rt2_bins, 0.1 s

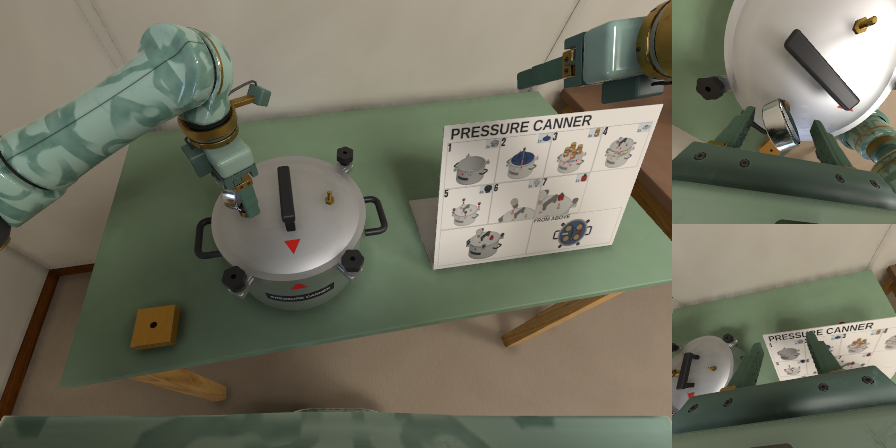R 506 -273 398, 71 16 -68, 22 -97 1, 60. L 458 159 226, 0 -1 -100, -78 -62 0, 78. Base. Head 0 56. Camera 131 0 620, 56 0 -83, 0 -100 0

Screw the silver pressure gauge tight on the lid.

0 128 128 128 128 128 128 116 128 128 128 128 128 167 74 128 128 128 128 128
